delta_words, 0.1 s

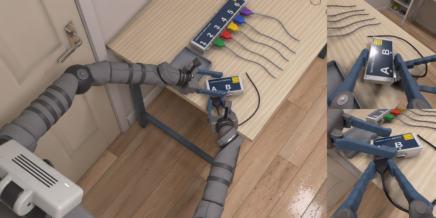R 108 1565 831, -11 50 86, 99 1 13, 29. L 124 1542 902, 86 50 10, 12 0 -99, 69. Camera 1588, -6 89 46, 100 6 0

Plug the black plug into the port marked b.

R near 5 tipaway 0 close 9 L away 5 close 10
